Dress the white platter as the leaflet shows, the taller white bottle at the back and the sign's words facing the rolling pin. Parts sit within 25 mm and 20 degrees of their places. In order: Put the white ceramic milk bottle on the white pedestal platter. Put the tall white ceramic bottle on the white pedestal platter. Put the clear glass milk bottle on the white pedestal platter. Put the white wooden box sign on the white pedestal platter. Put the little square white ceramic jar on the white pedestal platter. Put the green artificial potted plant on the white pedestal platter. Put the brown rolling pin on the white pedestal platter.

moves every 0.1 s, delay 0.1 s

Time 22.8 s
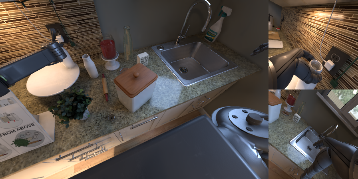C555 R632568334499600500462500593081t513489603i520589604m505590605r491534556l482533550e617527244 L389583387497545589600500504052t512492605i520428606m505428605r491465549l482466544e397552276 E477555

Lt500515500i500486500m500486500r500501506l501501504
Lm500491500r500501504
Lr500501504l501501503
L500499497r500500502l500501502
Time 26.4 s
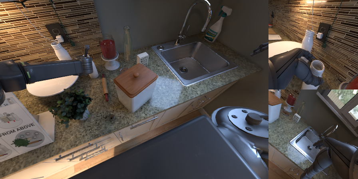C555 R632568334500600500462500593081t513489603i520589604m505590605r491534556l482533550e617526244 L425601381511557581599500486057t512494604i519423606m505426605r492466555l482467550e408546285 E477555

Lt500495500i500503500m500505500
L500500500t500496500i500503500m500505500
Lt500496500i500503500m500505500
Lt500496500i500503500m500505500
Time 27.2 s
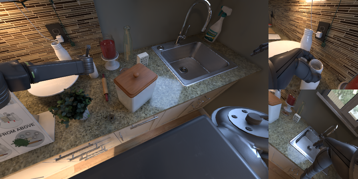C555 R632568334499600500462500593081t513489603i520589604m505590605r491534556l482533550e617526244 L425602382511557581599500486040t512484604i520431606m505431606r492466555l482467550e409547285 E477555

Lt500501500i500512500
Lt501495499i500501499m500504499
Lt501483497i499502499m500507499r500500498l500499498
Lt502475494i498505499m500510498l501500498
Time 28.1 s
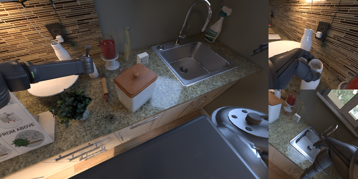C555 R632568334499600500462500593081t513489603i520589604m505590605r491534556l482533550e617526244 L425601382511557581599500486036t512482604i520434605m506433605r492466552l483467547e409546285 E477555

L500480498i499510498r500500498l500500498
L500478498
L499479498r500500498l500499498
L499482498
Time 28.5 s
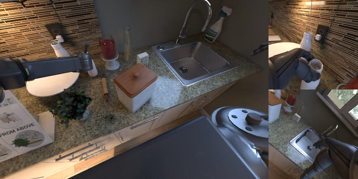C555 R632568334499600500462500593081t513489603i520589604m505590605r491534556l482533550e617526244 L425595382511557581599500486036t512482604i520434605m506433605r492466550l482467545e408542284 E477555

hold
Lr500499499l500499499
hold
hold
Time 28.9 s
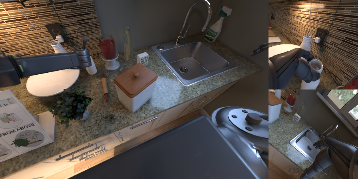C555 R632568334499600500462500593081t513489603i520589604m505590605r491534556l482533550e617526244 L425592382511557581599500486036t512482604i520434605m506433605r492466548l482466543e407541284 E477555

L497486498500501501500
L493474497500502501500t504479495r500499499
L487461495500506500500
L480456491500510500500
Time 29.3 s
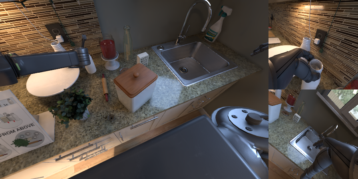C555 R632568334499600500462500593081t513489603i520589604m505590605r491534556l482533550e617526243 L424586381513558581599500484036t513482604i520434605m506434605r492465547l482465543e405537281 E477555

L469457482500514500500e465473464
L460463473500516500500e458476454
L453475465500517499500e454484445
L449486460500517499500e456492442
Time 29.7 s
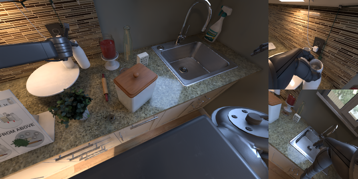C555 R632568334499600500462500593081t513489603i520589604m505590605r491534556l482533550e617526244 L414574376524558578595500470036t513483605i520434605m506434605r492465547l482465543e392529268 E477555

L446496460499514499500
L444502465499510500500
L441505476e477513464
L440505489500501500500e486513479
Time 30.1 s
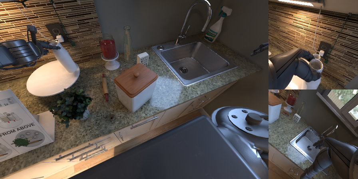C555 R632567334499600500462500593081t513489603i520589604m505590605r491534556l482533550e617526244 L397573365536558573590499456036t513483605i520434605m506434605r492465547l482465543e381530251 E477555

L442504505500497500500e496510497
L447502517500494500500t502479494i499510499r499499500
L456499526500493500500
L463497529500492500500
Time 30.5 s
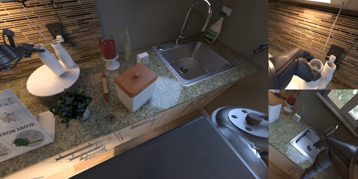C555 R632567334500600500462500593081t513489603i520589604m505590605r491534556l482533550e618526244 L379575367534559573591499459036t513482605i520434605m506434605r491464547l482465543e381533253 E477555

L469496529500492500500e517508533
L474496527500492500500e518510532
L478498524500493500500e518512530
L481498521
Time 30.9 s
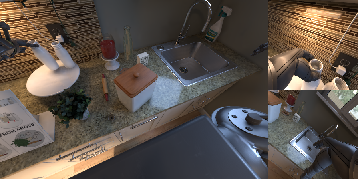C555 R632568334500600500462500593081t513489603i520589604m505590605r491534556l482533550e617526244 L367574378528559576594498467036t513482604i520434605m506434605r491464547l482465543e386535263 E477555

L486501516
L490503511
L494503506
hold
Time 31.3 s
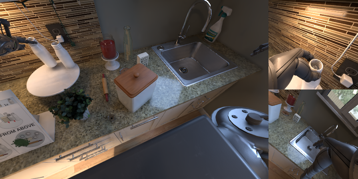C555 R632568334500600500462500593081t513489603i520589604m505590605r491534556l482533550e617527244 L363575382526559576595498468036t513482604i520434605m506434605r491464547l482465543e390539269 E477555

L499499499501499500500
L500499498
hold
hold
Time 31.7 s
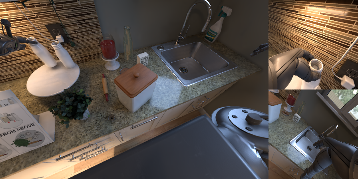C555 R632568334500600500462500593081t513489603i520589604m505590605r491534556l482533550e617527244 L363576383526558577595498469036t513482604i520434605m506434605r491464547l482465543e391539269 E477555

hold
L503500501500500501500
L507501505499500501500
L509503507
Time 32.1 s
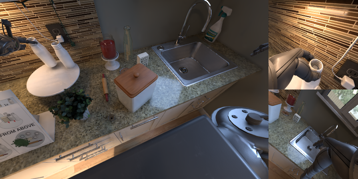C555 R632568334500600500462500593081t513489603i520589604m505590605r491534556l482533550e618527244 L363576384525559577595499469036t513482604i520434605m506434605r491464547l482465543e392539270 E477555

L509505507
L507508505
L505510503
L503510501
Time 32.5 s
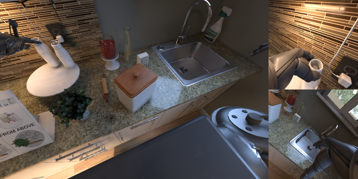C555 R632568334499600500462500593081t513489603i520589604m505590605r491534556l482533550e617526244 L366578386525560576595499469036t513482604i520434605m506434605r491464547l482465543e394541273 E477555

L501508499
hold
hold
hold
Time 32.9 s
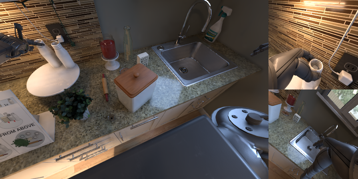C555 R632568334500600500462500593081t513489603i520589604m505590605r491534556l482533550e617526244 L366581387525559576595499469036t513482604i520434605m506434605r491464547l482465543e394543274 E477555

hold
L500500498t501484496i499508499m499508498
Lt500494499i500503500m500503500
Lt500501500i500499500m500499500
Lt500501500i500499500
Lt500501500i500498500m500498500
Lt500502500i500498500m500498500
Lt500507500i500495500m500495500r500501501l500500501
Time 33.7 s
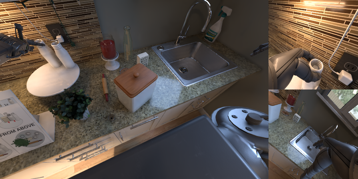C555 R632568334499600500462500593081t513489603i520589604m505590605r491534556l482533550e617526244 L366581387525560576595499469041t513485605i521431606m506431605r491464547l482465543e394543274 E477555

Lt500513500i499490500m500490500r500500503
Lt500517500i499486500m500485500r500502505l501502504
Lm500489500r500501503l500501503
Li500496500m500496500r501502503l501501505
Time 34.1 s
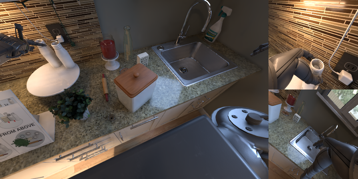C555 R632568334499600500462500593081t513489603i520589604m505590605r491534556l482533550e617526244 L366581387525560576595499469068t513500605i520418606m506419606r491465551l482466545e394543274 E477555

Lr501501503
L499499497i500501500l501501503
L498495492r500500502l500500501
L496491486l500500501
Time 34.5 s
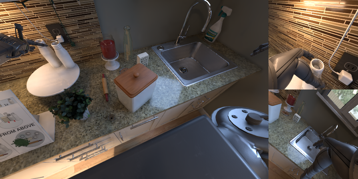C555 R632568334499600500462500593081t513489603i520589604m505590605r491534556l482533550e617526244 L366581387525560576595499469074t513504605i520417606m506417605r492467554l482467549e394542273 E477555

L493488477
L491488468499500500500
L492496459498498500500
L496505453497496499500
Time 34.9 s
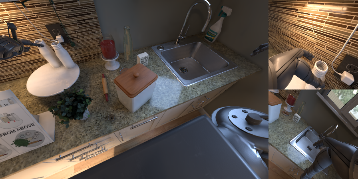C555 R632568334499600500462500593081t513489603i520589604m505590605r491534556l482533550e617526244 L364578380524560576595499470074t513504605i520417606m506417605r492467555l482467550e387537264 E477555

L504506452497495499500
L512499455
L516491461500501500500e484490463
L517485467502503500500
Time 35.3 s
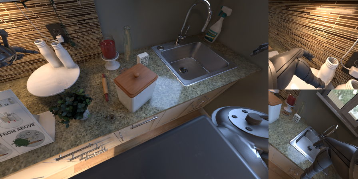C555 R632568334499600500462500593081t513489603i520589604m505590605r491534556l482533550e617527244 L366578363521562576597498474074t513504605i520417606m506417605r492467555l482467550e379535251 E477555

L513482475502505500500
L509482481502504500500
L504487488
hold
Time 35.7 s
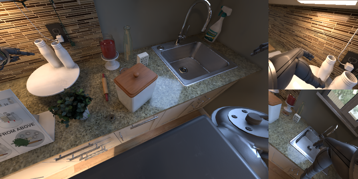C555 R632567334499600500462500593081t513489603i520589604m505590605r491534556l482533550e617526245 L369573357524560576596499471074t513504605i520417606m506417606r492467555l482467550e376533243 E477555

hold
L500499499500501500500
hold
hold
